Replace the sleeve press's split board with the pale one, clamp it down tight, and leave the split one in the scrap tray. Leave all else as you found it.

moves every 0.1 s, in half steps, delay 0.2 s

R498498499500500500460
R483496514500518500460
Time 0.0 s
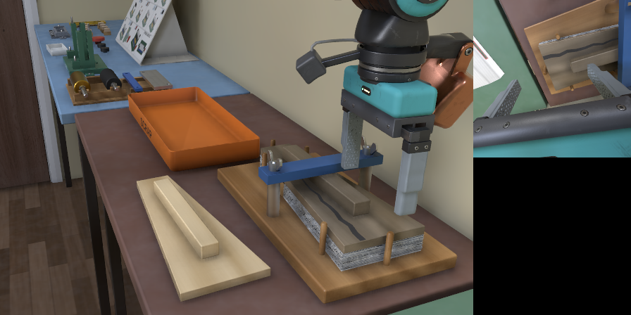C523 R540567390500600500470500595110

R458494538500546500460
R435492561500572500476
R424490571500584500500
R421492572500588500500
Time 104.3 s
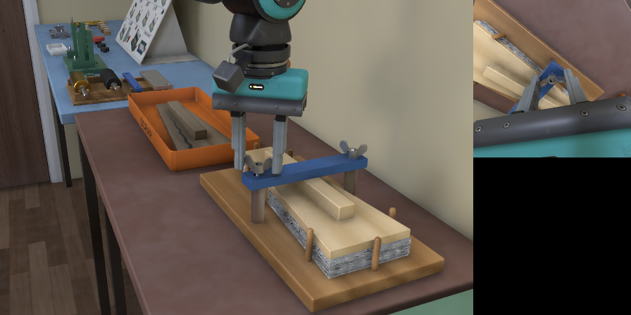C523 R507571411500600500403500526039

R499502497500614500500
R499502497498616499500
R499502497498616499500
R501502498498616499500
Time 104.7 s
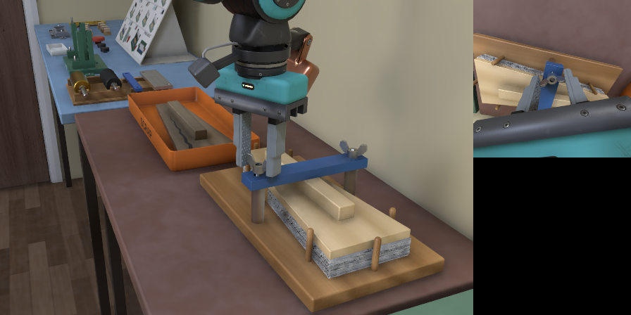C523 R507571411500600500434499576039

R501502498498616499500
R502502496498616499500
R500502496498616499500
R500502496498616499500
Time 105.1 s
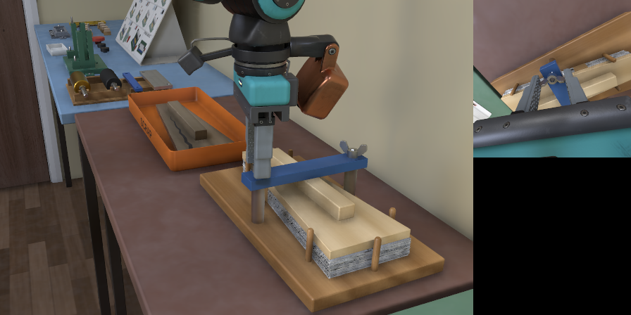C523 R507571411500600500498500600039

R500502496498610499500
R500502496498578499500
hold
hold
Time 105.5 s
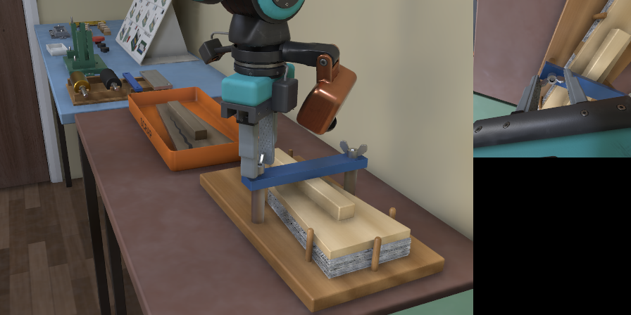C523 R507571411500600501561500579039

hold
hold
R500502496500500500517
hold
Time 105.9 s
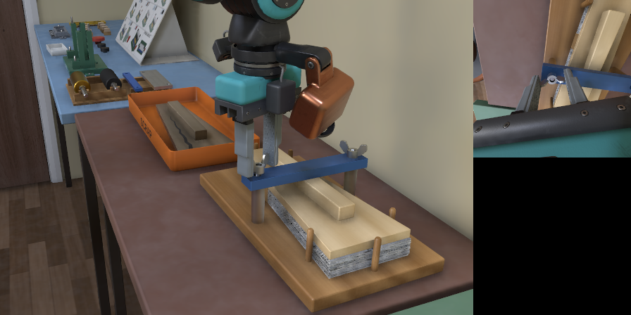C523 R507571411500600500569500573039

hold
hold
R505494489498498499500
R515488472500494500500
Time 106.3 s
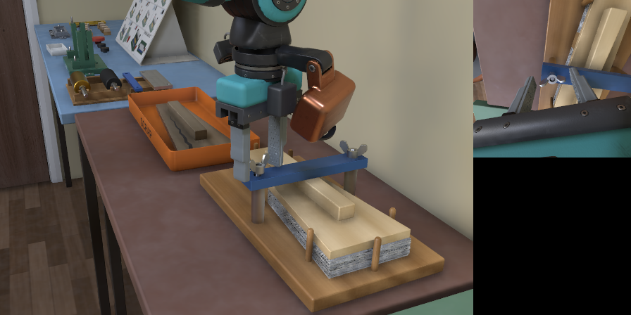C523 R508572411500600500569500572056

R517486457500492500500
R506488452500490500500
R489494456500488500500
R477496459500488500500
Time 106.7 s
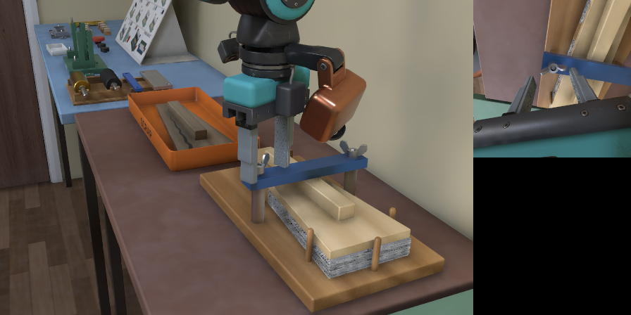C523 R510570405500600500566500575056

R472498465500488500500
R470498473500488500500
R469498486500488500500
R465498500500488500500
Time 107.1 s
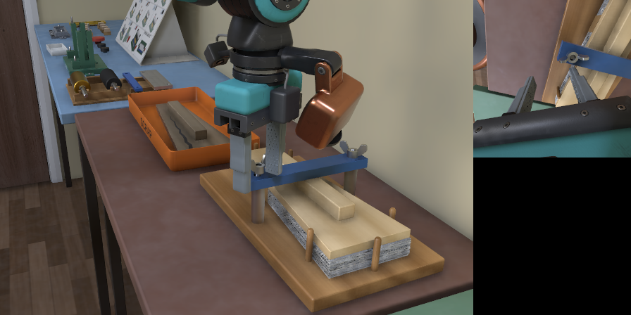C523 R506570399500600500560500580056

R461498513500488500500
R460496521500488500500
R466498526500488500500
R476498529500488500500
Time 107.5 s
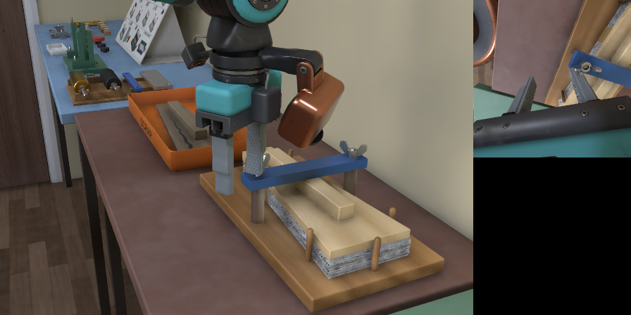C523 R500570400500600500554500584056

R490500531500488500500
R504500535500488500500
R516498533500488500500
R522498530500488500500
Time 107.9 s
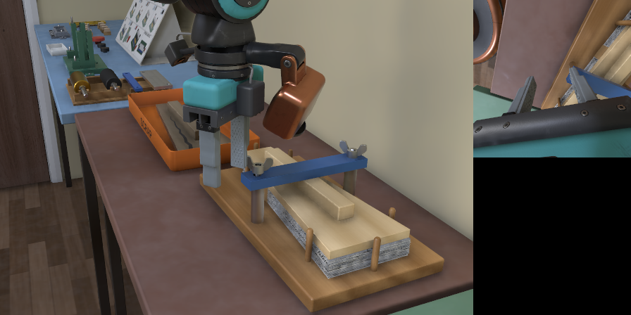C523 R497570406500600500548500588055

R528498520500488500500
R535498505502488501500
R543498493502488501500
R548498482501488498500
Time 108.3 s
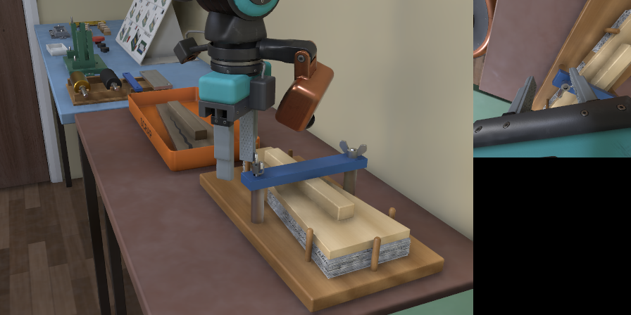C523 R502570410500600499541501591055

R546498477501490498500
R539498472501490498500
R523496469500488500500
R508498462500488500500
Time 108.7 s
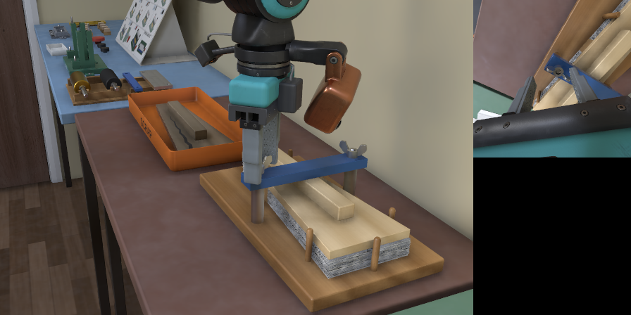C523 R510570407500600500535500594056

R496498461500488500500
R490498460500488500500
R482498468498488499500
R472498479498488499500
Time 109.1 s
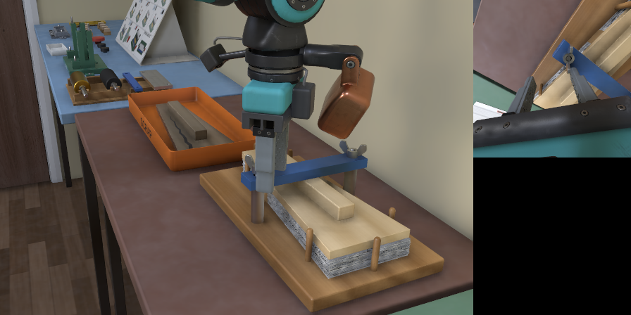C523 R511570401500600500528500596056

R462498492500488500500
R455496502500488500500
R455498508500488500500
R458498514500488500500
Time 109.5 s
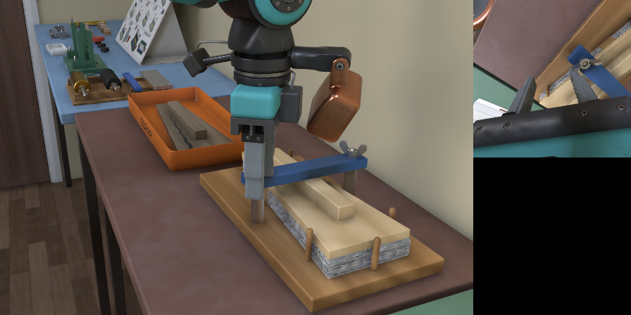C523 R506570398500600500521500598056

R470498522500488500500
R484498530500488500500
R497498536500488500500
R505498537502488501500
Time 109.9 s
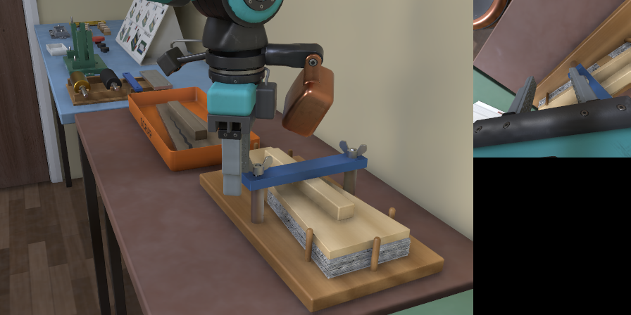C523 R500570402500600500514500599055

R516498533502488501500
R524498524502488501500
R535500514500488500500
R546498505500488500500
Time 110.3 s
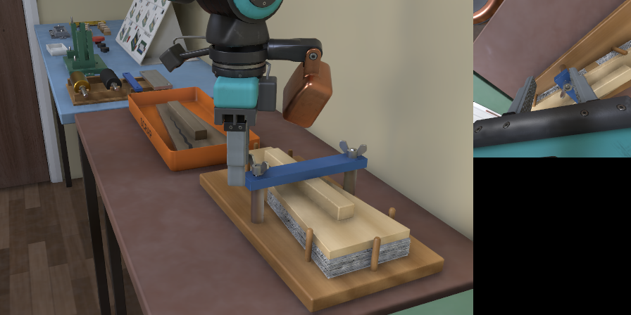C523 R502570408500600500506500600055

R551498499500490500500
R549498494500490500500
R540498485501490498500
R527498475501488498500
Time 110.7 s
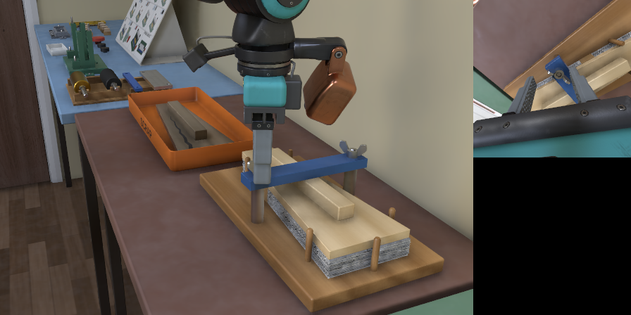C523 R511571408500600500500500600056

R517498473501490498500
hold
hold
hold
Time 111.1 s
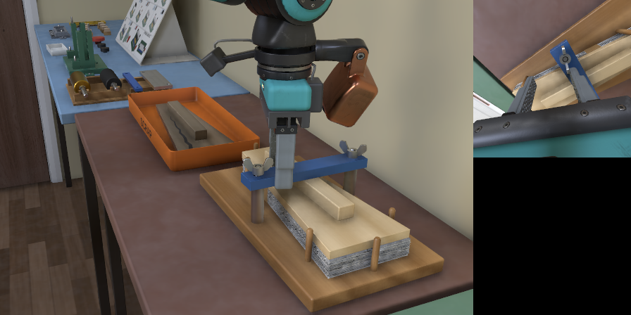C523 R514571405500600500493500600056

hold
R499498484500496500500
R498498471500492500500
R492498464500488500500
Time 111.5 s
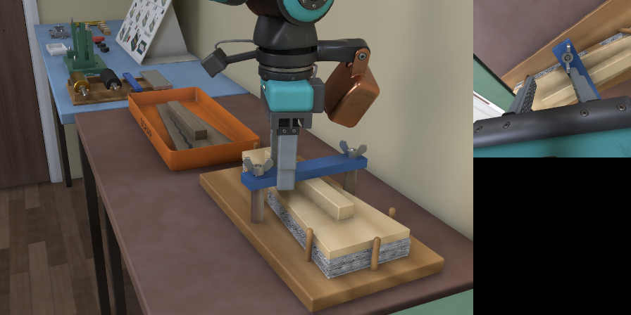C523 R515571404500600500493500600056

R484498468500488500500
R471498478500488500500
R458496485500488500500
R453496492500488500500
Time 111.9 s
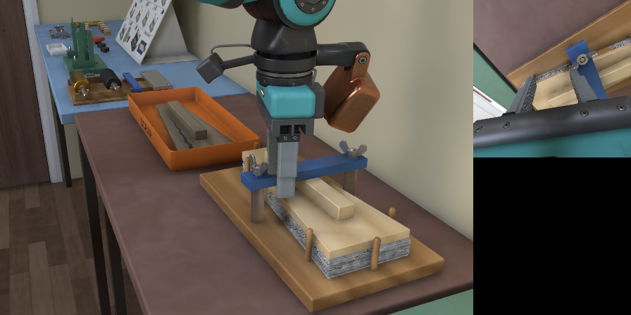C523 R513571399500600500486500599056

R455496497500488500500
R464498508500488500500
R474500519500488500500
R483500532500488500500
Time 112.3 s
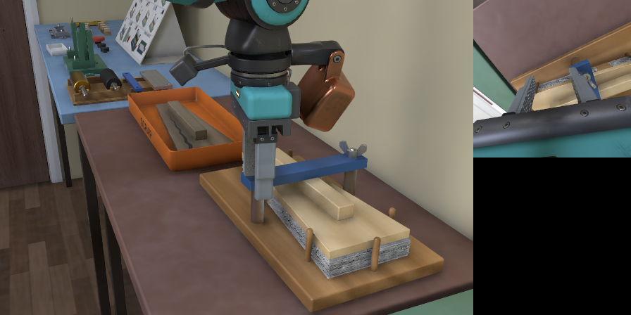C523 R505571398500600500479500598055

R490498537500488500500
R500498539500488500500
R511498534500488500500
R526498529500488500500
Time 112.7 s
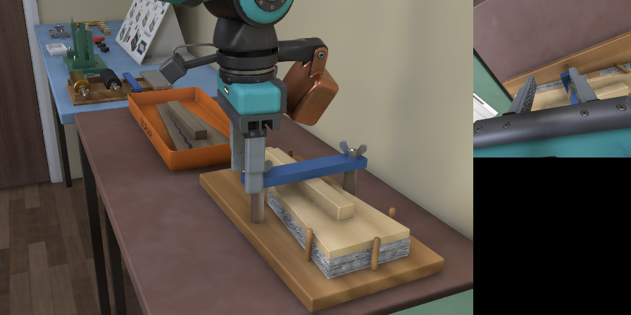C523 R503571404501600500472500596055

R538498524502488501500
R546498519502488501500
R548500511500488500500
R543498502500488500500
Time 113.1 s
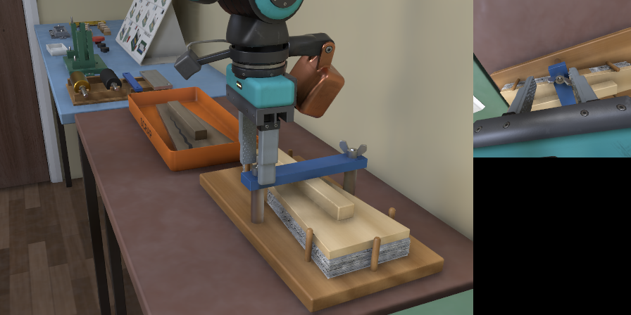C523 R509571409500600500465500594056

R535498490500488500500
R529496476500490500500
R522498466501490498500
R512498464501490498500
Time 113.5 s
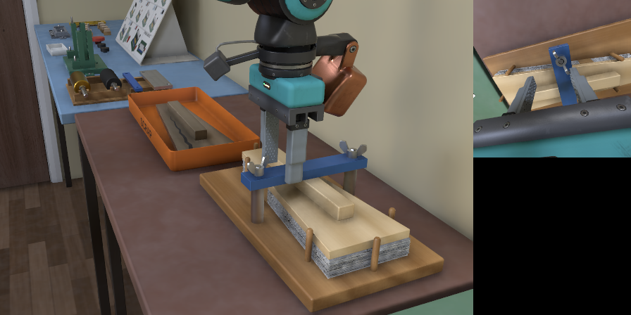C523 R516571408500600500458500591056

R501498463500488500500
R487498466500488500500
R475498469500488500500
R464496473500488500500
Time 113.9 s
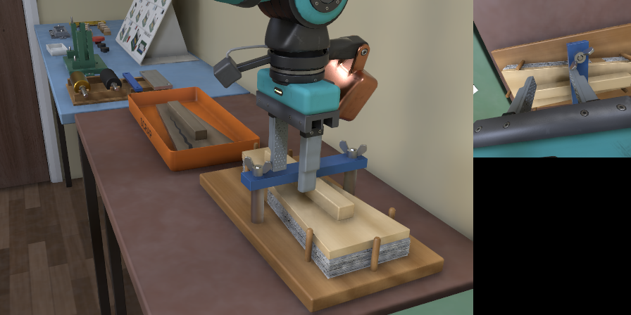C523 R517571402500600500452500588056

R460496477500488500500
R459496488500488500500
R465498500500488500500
R469500515500488500500
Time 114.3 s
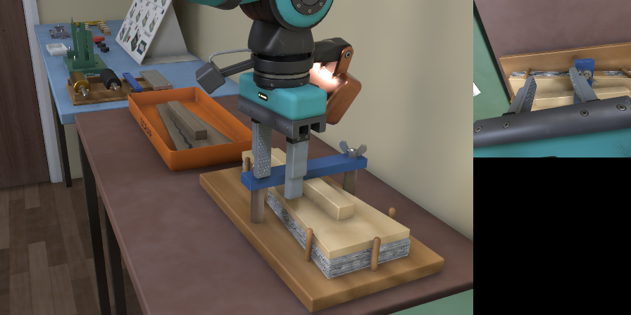C523 R511571398500600501446500584055

R474498528500488500500
R480498535500488500500
R488498536500488500500
R503498537500488500500
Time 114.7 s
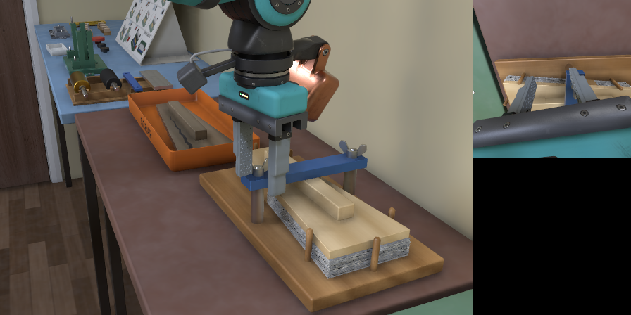C523 R507571402500600500440500580055

R519498535500488500500
R533498535500488500500
R540500533502488501500
R539498526502488501500
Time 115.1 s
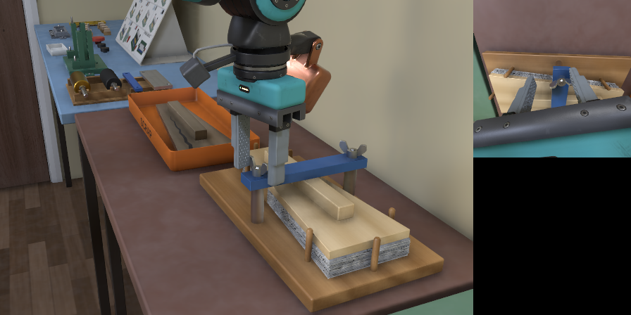C523 R509571408500600500434500575055

R536498517500488500500
R526496514
R514498517
R491500516
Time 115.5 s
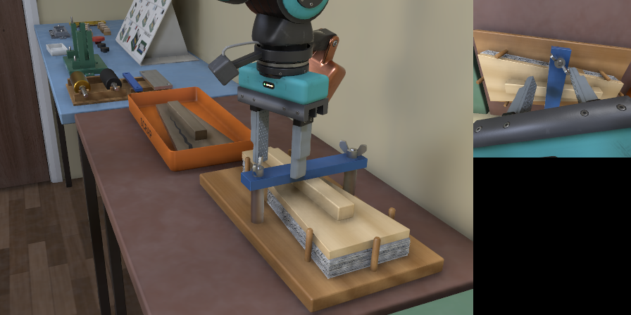C523 R515571413500600500429500571056

R468502507
R450502488
R450502475
R465502475
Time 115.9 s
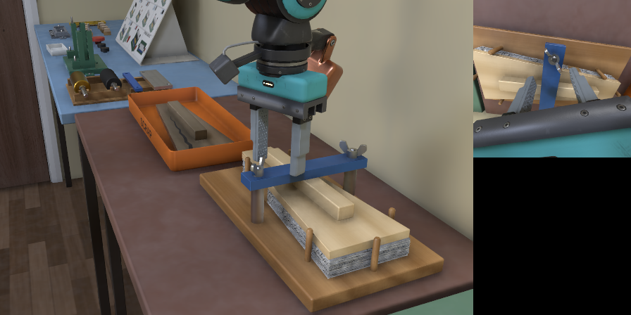C523 R512572415500600500429500571056

R482498485
hold
hold
R498498499500500500460
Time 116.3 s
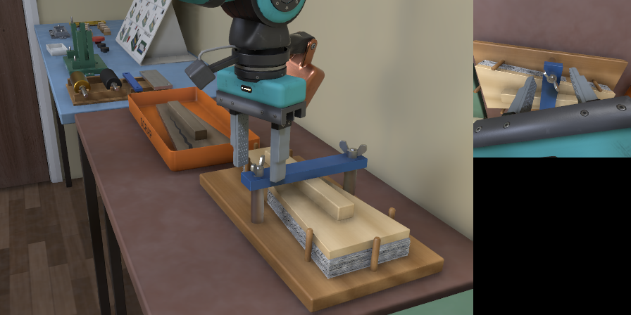C523 R508572412500600500429500571056

R498498499500500500460
R498498499500500500460
R499498497502500501474
hold
hold
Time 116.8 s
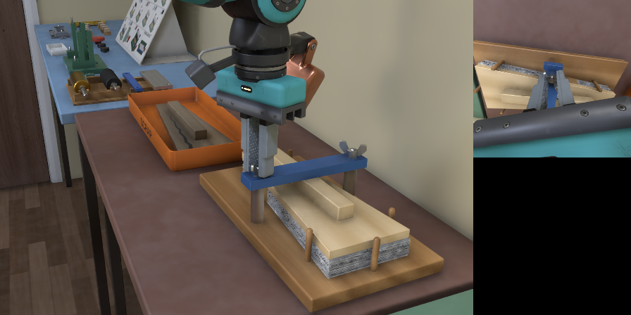C523 R507572412500600500429500571014

R500498500500500500500
R508498506
R519498517
R529498524
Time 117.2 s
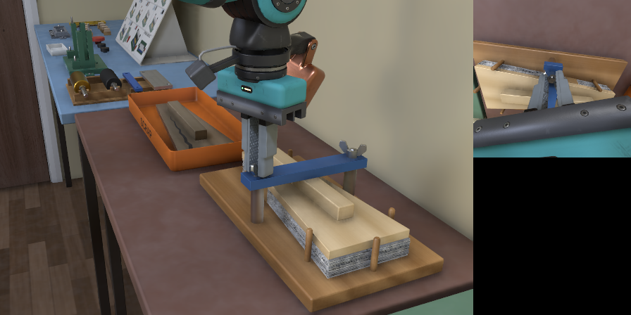C523 R508572412500600500429500571014

R530498527
R520498518
hold
hold
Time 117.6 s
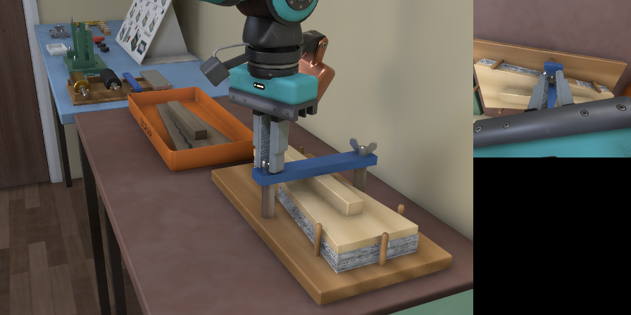C523 R512572416500600500429500571014

hold
R500498500501546498500
R500498500501590498500
R500498500501626498500
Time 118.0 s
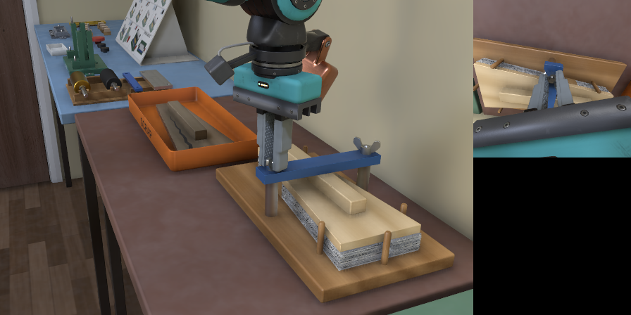C523 R513572416500600500433500574014

R500498500501634498500
R500498500501638498500
R500498500500638500500
R498498499500636500500
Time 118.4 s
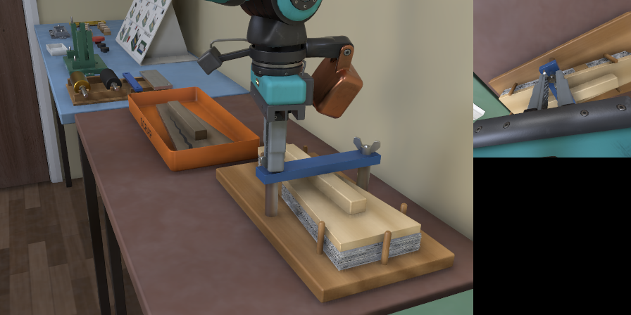C523 R513572416500600500504500600014

R498498499500634500500
R497498501498620499500
R499498502500602500500
R499498502500580500500
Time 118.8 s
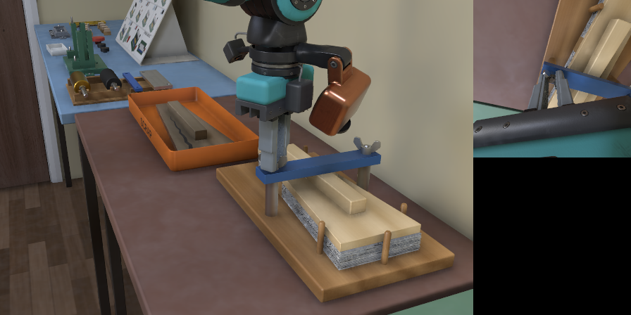C523 R513572416500600500574500567014

R500498500501562498500
R500498500501540498500
hold
hold
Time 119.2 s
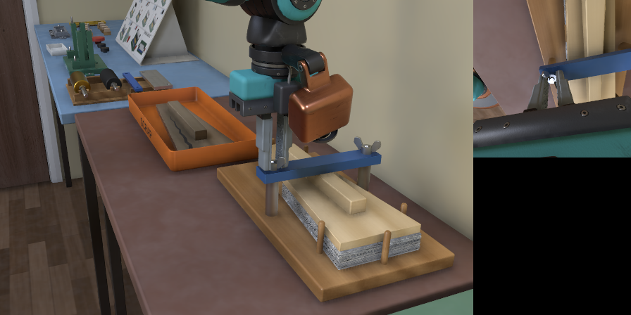C523 R513572416500600500594500534014

R500498500500506500500
hold
hold
R499498497501504498540
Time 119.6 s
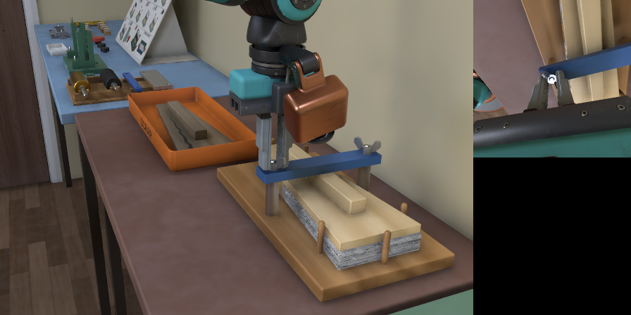C523 R513572416500600499595501531015

R499498497501504498540
R499498497501504498540
R499498497501504498540
R499498497501504498540
R499498497500502500540
R498498499500502500531
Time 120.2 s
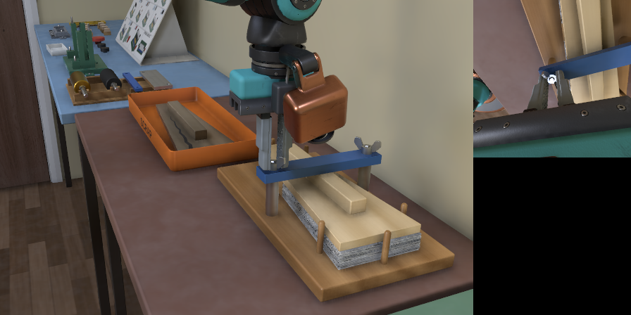C523 R513572416500600500595500531025

hold
R498492499
R499466497
R499438497
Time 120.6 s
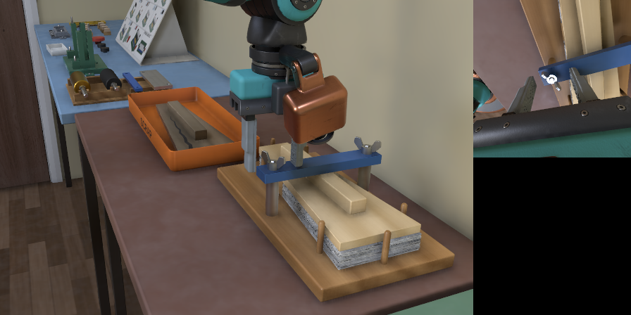C523 R513572416500600500595500530056

R494420495
R487420490500500500540
R475428482500500500540
R462436472500500500540
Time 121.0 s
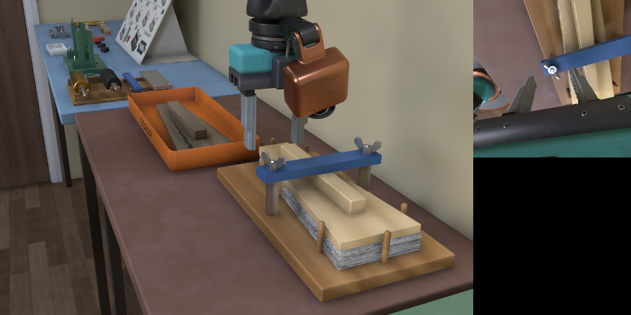C523 R512561416500600500595500530066

R446446460500500500522
R429456448
R418466439
R410470433
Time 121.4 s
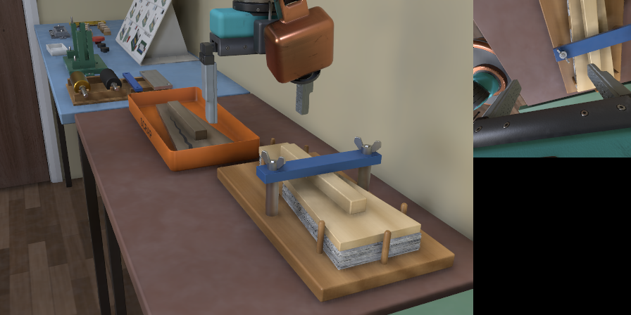C523 R504551410500600500595500530110

R408472432
R413474436
R437482454500500500500
hold
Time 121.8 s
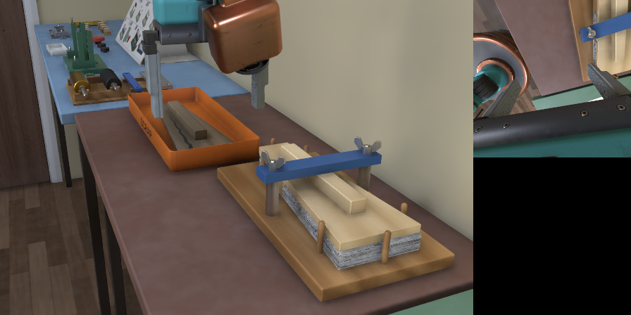C523 R488547398500600500595500530110

hold
hold
hold
hold
